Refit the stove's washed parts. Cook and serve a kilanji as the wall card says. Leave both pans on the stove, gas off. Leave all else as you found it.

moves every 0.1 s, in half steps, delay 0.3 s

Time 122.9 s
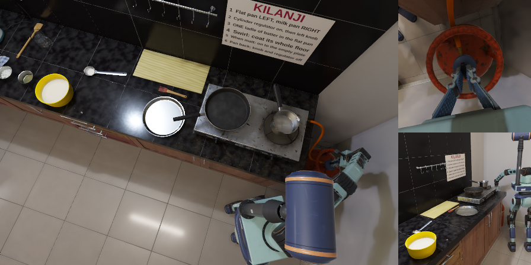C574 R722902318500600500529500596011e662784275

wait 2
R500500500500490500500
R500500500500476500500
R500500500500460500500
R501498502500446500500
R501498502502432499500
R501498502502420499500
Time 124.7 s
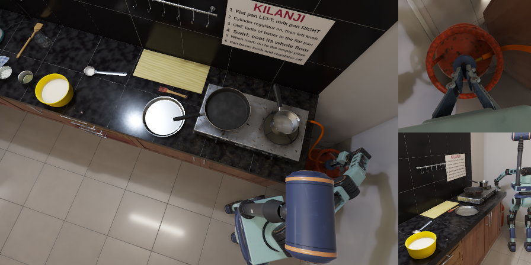C574 R722902318500600499408500538011e665784272

hold
hold
R500498503502496499523
hold
hold
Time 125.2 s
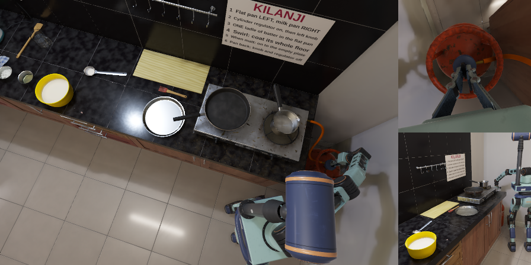C574 R722902318500600499404500528011e665784272

hold
hold
hold
R500484500
R500454500
R500420497501502502493
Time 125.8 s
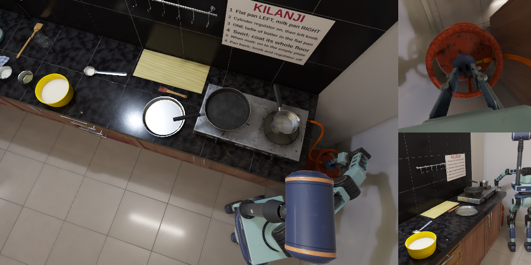C574 R722902319501600500403501526034e665783272

R498392494503504500500
R495378488504508499500
R493372482506510498500
R491376479507512499500
R492374478510514500500
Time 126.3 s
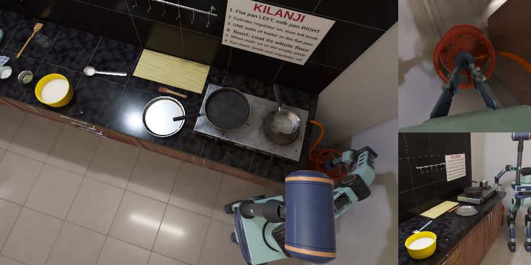C574 R722883318501600502404501528027e666757269

R491372476512516498500
R493374475510516500500
R494376477510516500500
R492376478510516500500
R491376476509514498500
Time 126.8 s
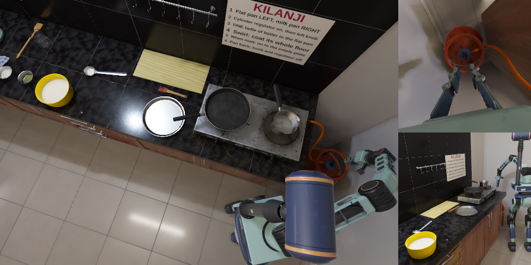C574 R720848312505599511408500540027e660725257

R491374476510514497500
R493374475512516498500
R494376477510516500500
R494378477511518501500
R491378474514522504500
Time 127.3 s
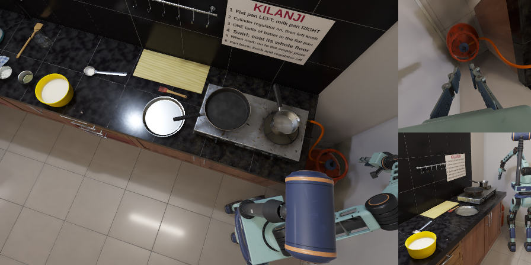C574 R718814306511597520415498553027e646702244

R489396470520532512500
R489426468529546526500
R488460463533556537500
R488484460536562543500
R484498456537562545500
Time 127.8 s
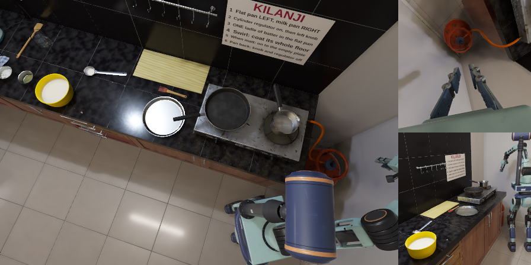C574 R715783298512594532431485571027e633691232

R484500449534562545500
R484498443534562547500
R484498446535560546500
R486500455536560548500
R488502463536558548500
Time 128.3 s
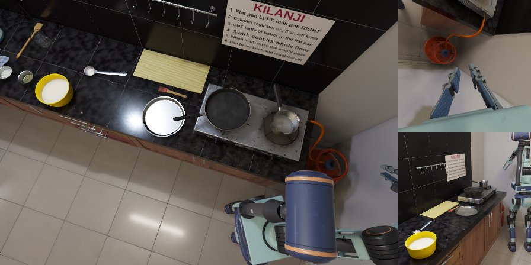C574 R711779286503582558493443582027e630689222

R491516466536556548500
R490540462535556552500
R489570458532552554500
R489596455527548555500
R489612452524544555500
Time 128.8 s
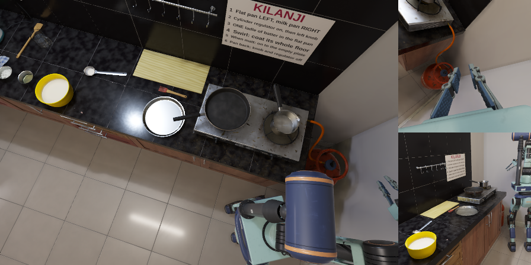C574 R707782274510560580560432543027e629688214

R486614452522540552500
R486614452521540550500
R489610455519538549500
R490594462517532543500
R493570472513524531500
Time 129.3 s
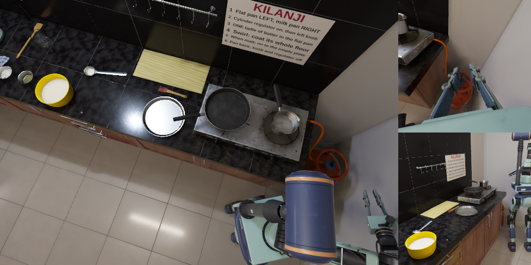C574 R704809262520546586595469495027e648702203

R493544482505516519500
hold
R500502500498500501500
hold
R500500500
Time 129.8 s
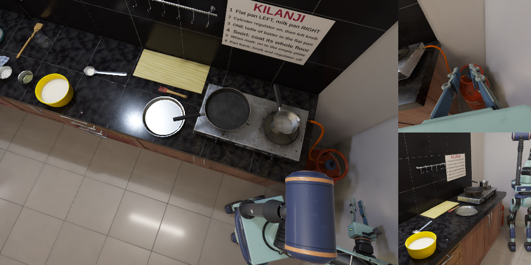C574 R701829254527542587595500470027e658714195

R500500500500500500500 B499500500
B496502500
B492505500
B488508500
B483510500
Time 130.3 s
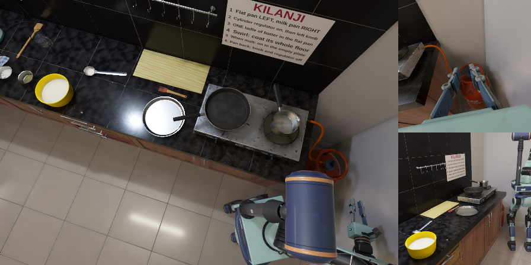C574 R701829254527542586595500470027e657714195

B479512500
B475515500
B472517500
B468519500
B464522499
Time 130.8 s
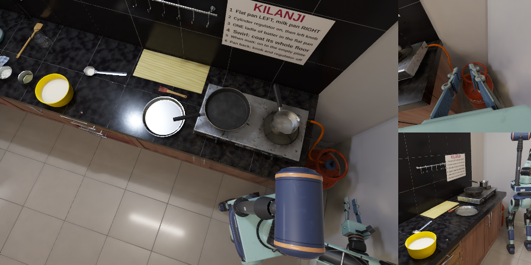C574 R692829257527542587595500470027e647714199

B460524499
B457525500
B454527500
B451529500
B449530500
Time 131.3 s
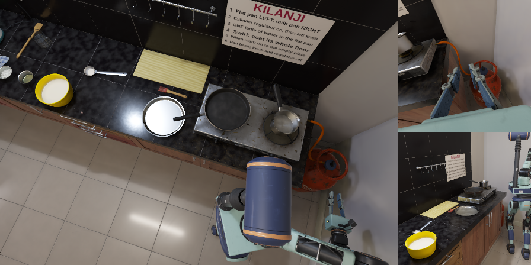C574 R670829265527542586595500470027e624714207

B447532499
B444533499
B442535500
B439536500
B439536499
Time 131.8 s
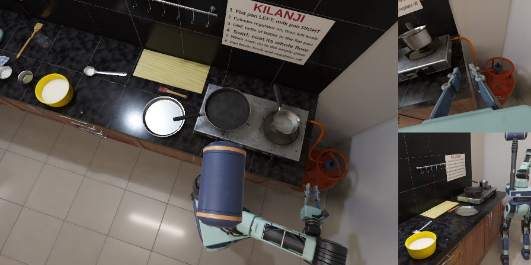C574 R640829275527542586595500470027e593714217

B437537499
B437538500
B437538500
B436538500
B436538499
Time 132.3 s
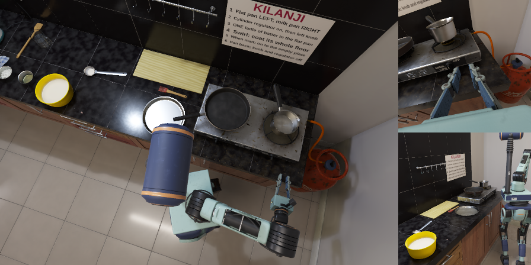C574 R603829287527542586595500470027e556714230

B435538499
B437537500
B437538500
B438537500
B440536499
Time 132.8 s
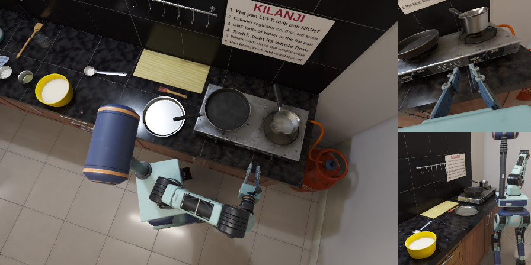C574 R565829300528542586595500469027e517714243

B442535499
B444533500
B445532500
B448531500
B451530499
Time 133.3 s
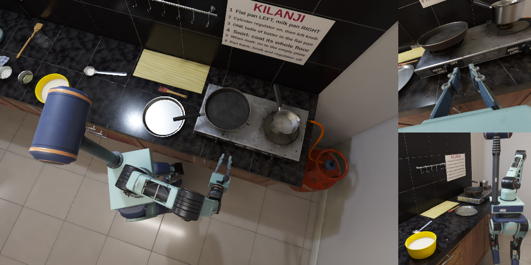C574 R528829313528542586595500469027e481714256

B453528500
B456526500
B460523500
B463522499
B466520499
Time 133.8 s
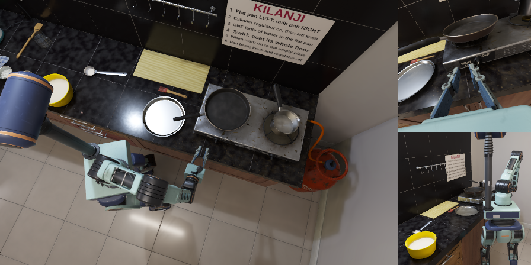C574 R498829324528542586595500469027e452714266

B470518500
B474515500
B478513500
B482511500
B487508500
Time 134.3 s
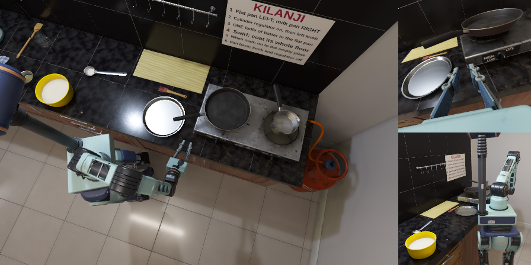C574 R478829331528542586595500469027e433714273

B491505500
B495503500
hold
R500500500
hold
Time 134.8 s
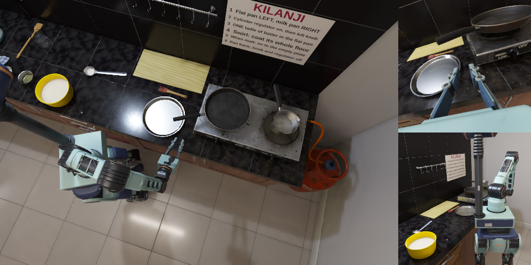C574 R470829334528542586595500469027e425714275

hold
hold
R526504494
R555508488
R584512483
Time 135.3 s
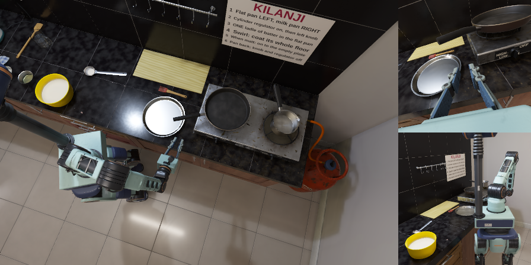C574 R469829334528542586595500469027e425714275

R600512480
R610514477
R613514477
R613514477
R604514479
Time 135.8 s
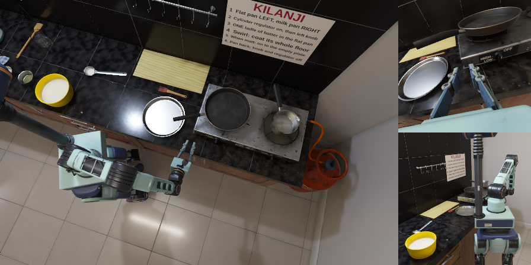C574 R492832329527542586595500470027e432723275

R583512481
R560508487
R532502495
R512500498
hold
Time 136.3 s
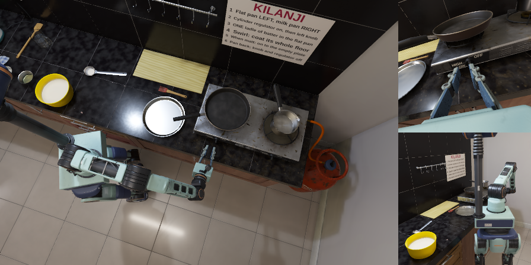C574 R516835324527543586595501470027e441739276

hold
R506520516
R511538535
R513540541
R512528534
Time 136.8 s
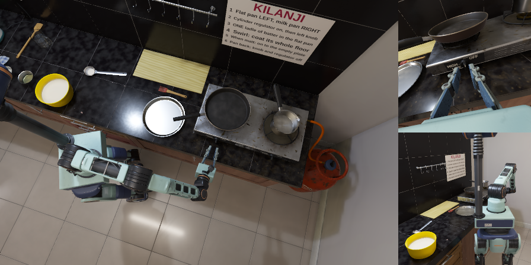C574 R518837324528543586595500469027e441741276

R510520531
R509514526
R504508517
hold
hold
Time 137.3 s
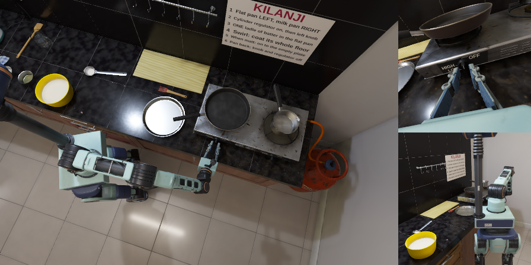C574 R521844334528543586595500469027e445747280

R502500499500500500481
hold
hold
hold
hold
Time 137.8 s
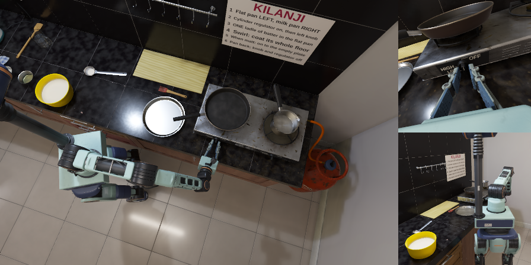C574 R522845335528543586595500469016e445748281

hold
R500500500500500500497
hold
hold
hold
hold
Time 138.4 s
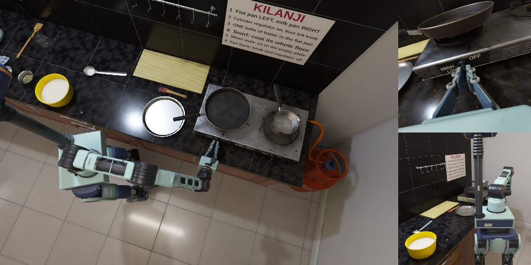C574 R521845335528543586595500470010e445748281

R500500500498502491500
R498500501495502481500
R498500501492500471500
R497500500487500462500e492480494
R497500500483500451500
R497500500479500442500
R497502500474498433500
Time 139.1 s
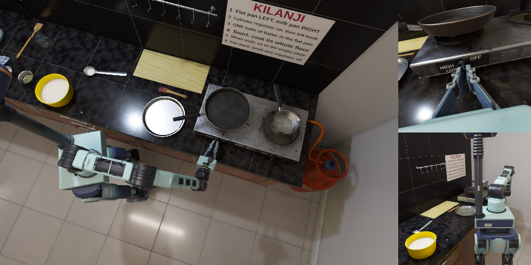C574 R521845335535541584594482469010e443744279

R497502500470498426500
R497502500466498424500
R496502498465496425500
R497502497467496431500
R497504497471496439500
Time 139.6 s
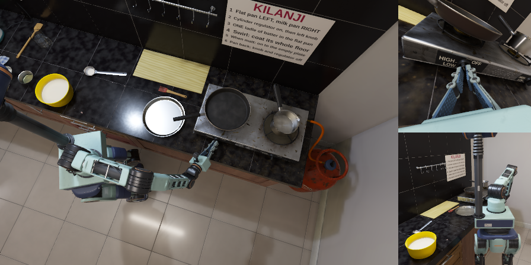C574 R520845335558530576565427479010e442746272

R499502498475496451500
R500502497478496461500
R500502497480496470500
R499502496485496476500
R499502496490498488500
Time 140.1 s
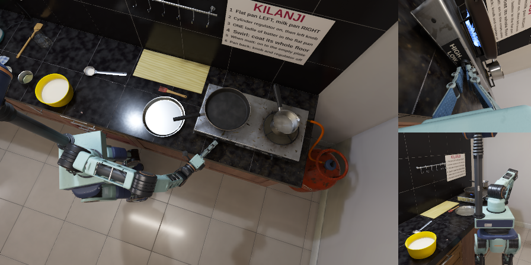C574 R520846336568512572515401502010e444756272

hold
hold
R500500500500500500500
hold
hold
